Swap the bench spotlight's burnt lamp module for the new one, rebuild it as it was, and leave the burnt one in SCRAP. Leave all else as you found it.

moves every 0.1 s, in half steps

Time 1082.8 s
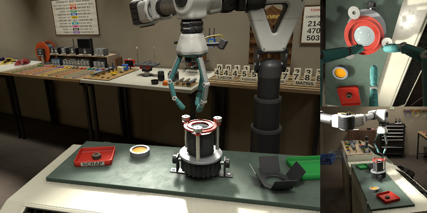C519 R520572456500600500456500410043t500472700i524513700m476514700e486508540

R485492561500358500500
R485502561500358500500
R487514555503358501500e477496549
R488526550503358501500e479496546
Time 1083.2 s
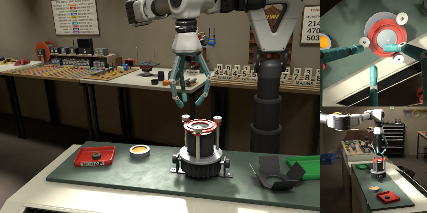C519 R517573465500600500534500406043t500472700i524513700m476514700e481508549

R492538539501368502500
R495548528500382500500
R499552519500412500500
R501554511500448500500
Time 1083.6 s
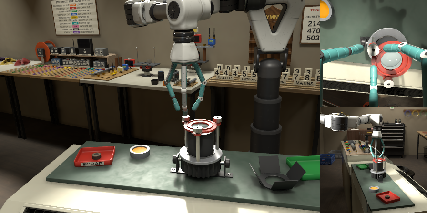C519 R515581469500600500583500444043t500472700i524513700m476514700e479508554

R501544506
R502526504
R502510504500498500500
hold
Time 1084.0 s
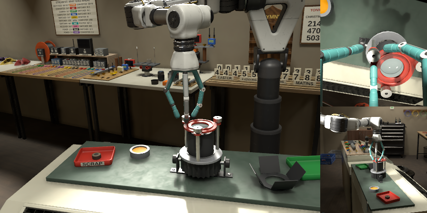C519 R515586470500600500586500449043t500472700i524513700m476514700e479510554

R503498501
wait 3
Rt500507500i495497500m505497500
R504498503500502500500t500512500i490495500m510494500
Rt500512500i489494500m511493500
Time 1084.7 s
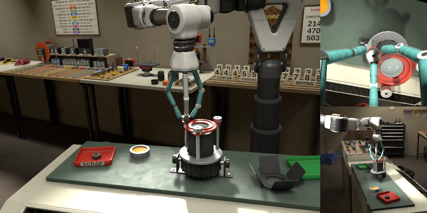C519 R515586470500600500586500449026t500482700i517510700m483510700e480510554

Rt500504498i495497498m505497498
R504498503500506500500t500508497i491495496m509495496
R503498501500518500500t500510496i488493495m511494495
R503496501500556500500m510494497
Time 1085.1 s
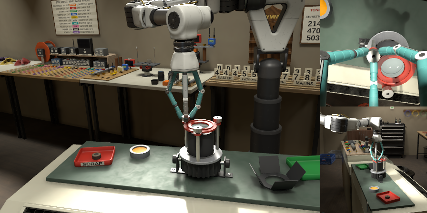C519 R515587470500600500583500444020t500484699i515508699m487508698e480510554

R503496501500596500500
R504496503500628500500i489495497m508493497e499500503
R504496503500642500500i488497496m506491497
R504496503500648500500t500510497i486499496m505488497
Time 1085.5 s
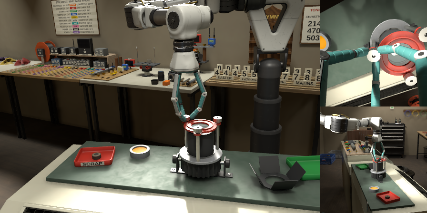C519 R515587470500600500538500407019t500484699i516505699m490512698e480511554

R504496503500648500500t500511496i484498495m505485496
R505496502500648500500t500513496i482498495m506482495e500500500
R501496502501642502500t500514496i484500496m508479494
R501496502500602500500t500511497i485504497m508481495
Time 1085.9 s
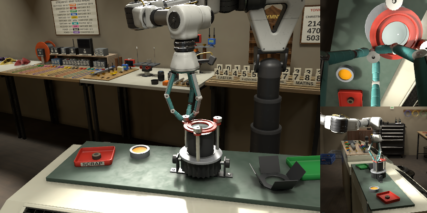C519 R516587470500600500449500414018t500485698i515501698m490512699e480511554

R501496502500558500500t500512497i482506496m508478494
Rt500512496i481508495
Rt500513496i483509496
Rm508477493
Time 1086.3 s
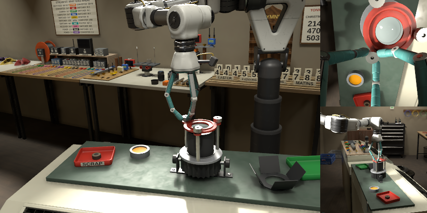C519 R516586469500600500436500423017t500484699i510508698m489512699e480511554

Ri488501496
Rt500507498i494499498m505491497
Rt500500499i500499500m500500501
Rt500499500i501500500m499500500
Rt500499500i501500500m497500500
Rt500498500i501501500
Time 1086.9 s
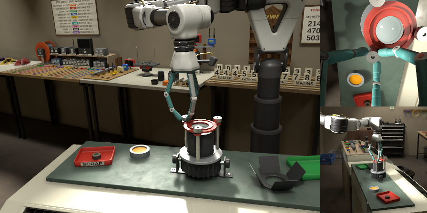C519 R516586469500600500436500423022t500482699i513509699m488514699e480511554

Rt500498500i501501500m497501500
R502488504t500491500i509505500m491502500
R501472502t500486500i516508500m486504500
R490450510500486500500t500483500i519510500m483505500
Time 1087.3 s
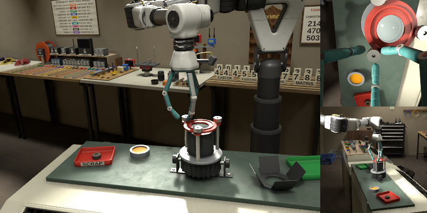C519 R515586470500600500436500423034t500476699i518512699m482515699e480511554

R468432525500462500500t500483500i517509500m483507500
R439440543500432500500t500483500i515508500m484507500
R414466559500406500500t500486500i512506500m487507500
R399500569500390500500m492504500
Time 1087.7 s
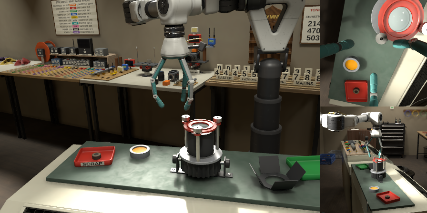C519 R507576475500600500462500407084t500451699i542524699m459524699e477507562

R391524571500382500500
R393538570500378500500i501501501
R394548569501376502500
R401560566498376501500
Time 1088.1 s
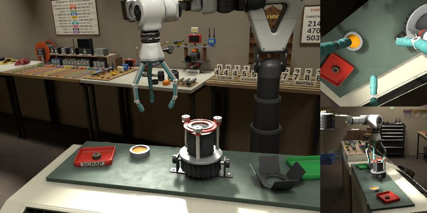C519 R491581485501600500520500402092t500448699i545526699m455526699e473504577

R410574561498376501500
R429594550498376501500
R453610535499376503500
R476622518501378502500
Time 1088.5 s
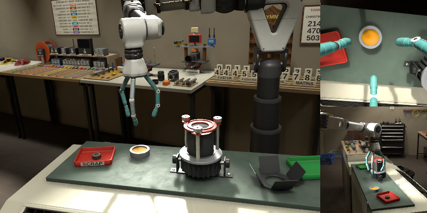C519 R476596495501600500584499445092t500448699i545526700m455526699e473503585

R491628509501378502500
R500616504500384500500
R502590504498396501500e504524477
R504558503498422501500e502510483
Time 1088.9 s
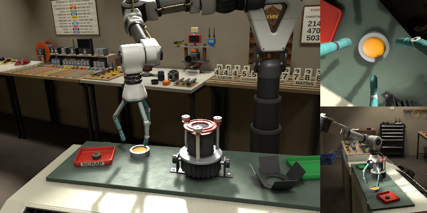C519 R474616496501600501600499508092t500448699i545526700m455526699e473508581

Re501502490
R504508500498480501500
hold
hold
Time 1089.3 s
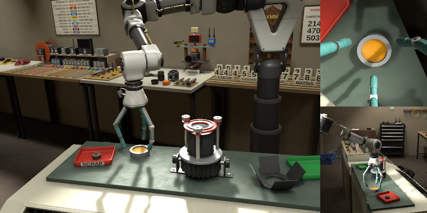C519 R474620496500600500596500528092t500448699i545526700m455526699e473508580

hold
R504514503
R505530504
R505540504
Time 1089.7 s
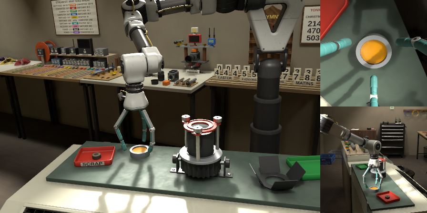C519 R475623496500600500596500528092t500448699i545526700m455526699e474509579

R502536504
R502524504
hold
hold
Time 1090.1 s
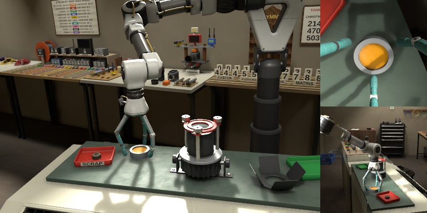C519 R475627496500600500596500528092t500448699i545526700m455526699e474511578

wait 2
R501496502t500506501i495497500m505497500
Rt500512501i491494500m510494500
Rt500512500i490494500m510494500
Rt500512500i490494500m510494500
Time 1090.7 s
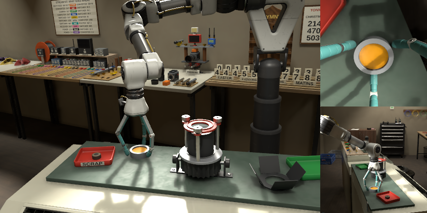C519 R474627496500600500596500528072t500458700i537521700m463521699e474511578

Rt500503499i497498499m503498499
R503494501t500507498i491495498m509494498
R503486501t500512497i484491496m516490496
R503470501t500514497i482490496m518489496
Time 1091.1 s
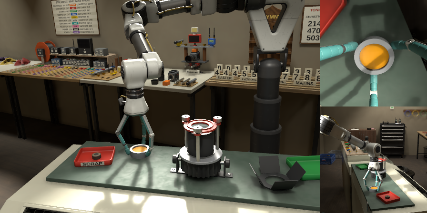C519 R474627496500600500596500528067t500461699i535520699m465520699e474511578

R504436503t500513498
R504404503t500512498
R503376501m518491497
R504364503
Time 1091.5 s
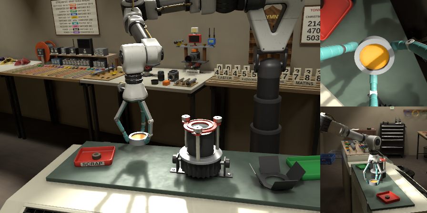C519 R474612496500600499596500528067t500462699i535521699m465520699e473507582

R504358500
R510358497
R530368484
R552382467
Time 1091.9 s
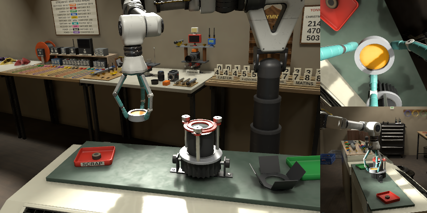C519 R477589494500600499596500528067t500462699i535520699m465520699e473502586

R579406448
R595428436
R606446428
R612458425e515512403
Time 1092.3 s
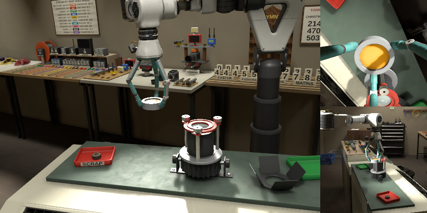C519 R489579485500600500596500528067t500462699i535520699m465520699e473504576

R615464423m519491496e520510400
R615468423e527514396
R618472424e534518395
R616484425e537514397
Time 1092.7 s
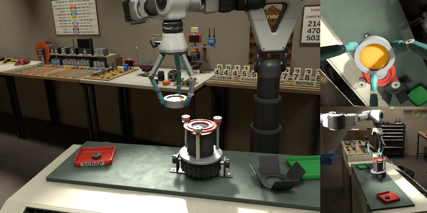C519 R508573472500600500596500528067t500462699i535520699m466520699e478506559

R609510429e539518405
R593532437
R566548459
R537550480
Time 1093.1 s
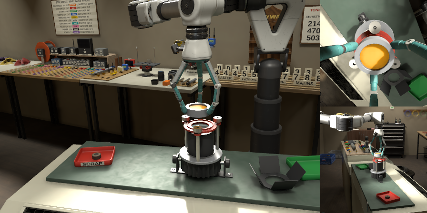C519 R524579461500600500596500528067t500462699i535520699m466520699e484509544

R516536496
R504516500
hold
R503498501
hold
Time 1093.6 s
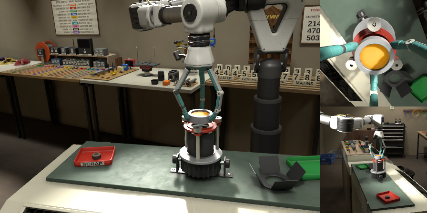C519 R525582460500600500596500528067t500462699i535520699m466520699e485511543

hold
R502510504
R501522502
R501528502
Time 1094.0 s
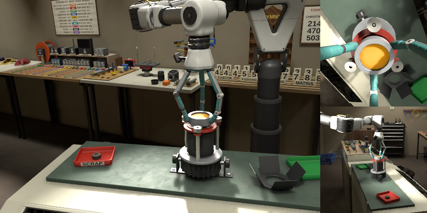C519 R525585460500600500596500528067t500462699i535520699m466520699e485512543

R501524502
hold
hold
R504502503
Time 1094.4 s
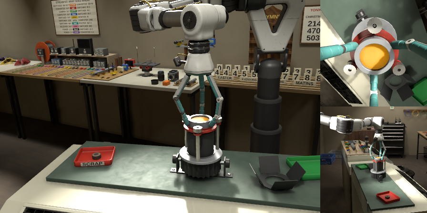C519 R525587460500600500596500528066t500462699i536520699m466520699e485513543

hold
Rt500511499i481491497m518492497
hold
Rt500506500i490496499m509496499
Rt500500499i500499500m500499500
Rt500499500i501500500m499500500
Rt500498500i501501500m499501500
Rt500498500i501501500m499501500
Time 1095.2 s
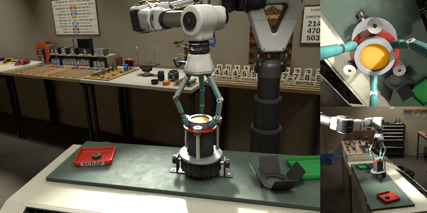C519 R525587460500600500596500528070t500460699i538521699m464521699e485513543

Rt500498500i502502500m498502500
R504488503t500491500i507505500m492505500
R504468503t500486500i514509500m488507500
R509436500t500482500i515509500m485508500
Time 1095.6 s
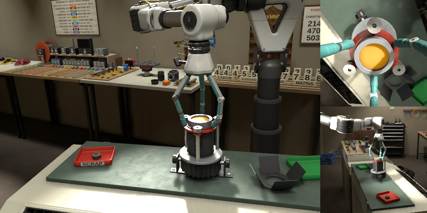C519 R525586460500600500596500528088t500450699i545526699m457526699e485513543

R522404495t500483500i514508500m485508500
R550402484500502500500t500483500i513508500m485508500
R587424471500506500500t500483500i514508500m485508500
R617462459500510500500t500483500i515509500m485509500e551492422
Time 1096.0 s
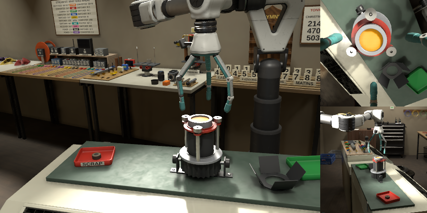C519 R531572458500600499596500527133t500427699i563537700m437536699e488509538

R632494453501514502500t500483500i515508500m485509500
R635516451500516500500t500483500i515508500m485509500
R636530453500516500500t500488500m489506500
R628548455500516500500
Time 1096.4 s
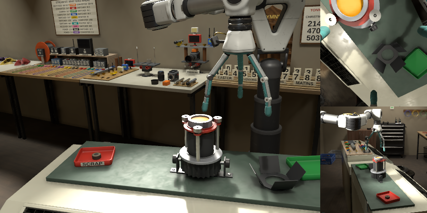C519 R553573449500600500598500519175t500405699i583547699m418548699e499511523

R618566458500518500500i501501500
R594592467500518500500
R562614480497518499500
R533632493497516499500e524560498
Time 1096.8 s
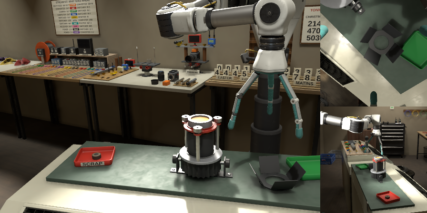C519 R569587443500600501600500509175t500404699i584548699m416548699e511518514

R513638499497514499500
R504626503500510500500
R502600504500506500500
R501564502
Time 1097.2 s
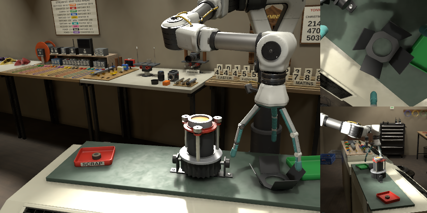C519 R571608443500600501600500502175t500404699i584548699m416548699e514527514

R502532504
hold
hold
R503498501
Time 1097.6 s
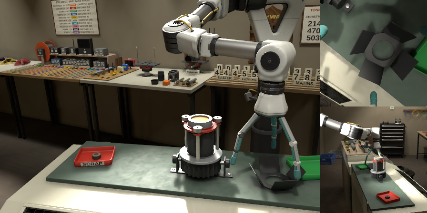C519 R571612443500600500600500502175t500404699i584548699m416548699e515529515

hold
R503502501
R503518501
R504536500
R504546500
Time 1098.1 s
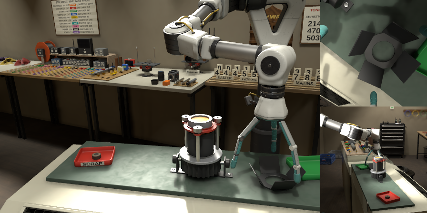C519 R571616442500600501600500502175t500404699i584548699m416548699e516531515

R503544501
R502530504
hold
hold
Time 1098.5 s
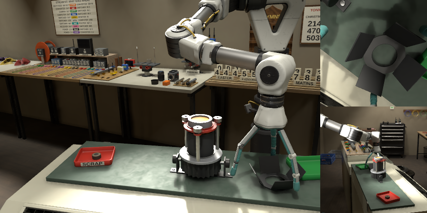C519 R571621443500600501600500502175t500404699i584548699m416548699e517533515

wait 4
R501498502
hold
hold
Rt500507500i495497500m505497500
Rt500512500i490494500m510494500
Rt500513500i490494500m510494500
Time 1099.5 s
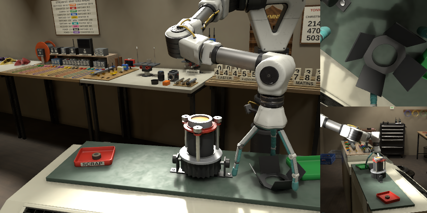C519 R571621442500600500600500502167t500411699i578545700m422545700e517534515

Rt500513500i490494500m510494500
Rt500513500i501501500m500501500
Rt500513500m499502500
Rt500513500
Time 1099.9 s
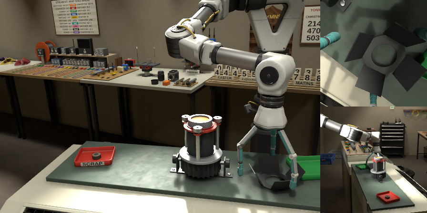C519 R571621442500600500600500502151t500428699i576543699m425543699e517534515

Rt500513500
Rt500513500
Rt500513500
Rt500513500
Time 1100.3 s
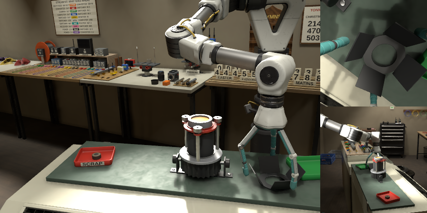C519 R571621442500600500600500502141t500443699i576544699m425543699e517534515

Rt500512500
Rt500501500i498499500m502499500
Rt500503500i490495502m510494502
Rt500508499i483490503m518490503
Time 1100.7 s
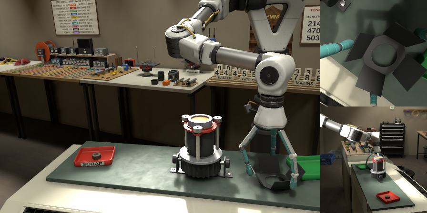C519 R571621442500600500600500502132t500453699i575543699m426542699e517534515

Rt500515498i477487503m523487503
hold
Ri478490503
Ri479491503m522491503
R504496503
R504486503
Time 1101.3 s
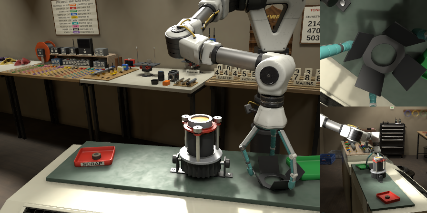C519 R571621442500600500600500502125t500457699i573540699m429539699e517534515

R504472503
R503438501
R501408502e481456494
R501380502500502500500t500510499i478492504
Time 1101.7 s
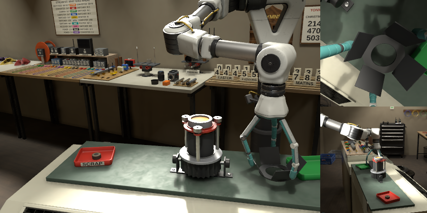C519 R571612442500600500600500502125t500457699i573540699m429539699e515530515

R501368502500504500500
R499362503500508500500
R494364506500510500500
R469374515500512500500
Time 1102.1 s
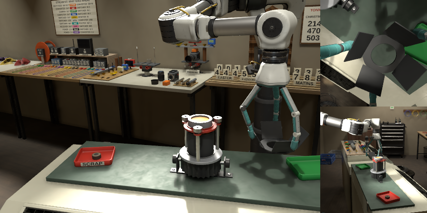C519 R570590443500600500600500497125t500458699i573541699m429539699e512521514

R443388525500512500500
R415414536500512500500e433456548
R395434542502512499500
R384454546502514499500
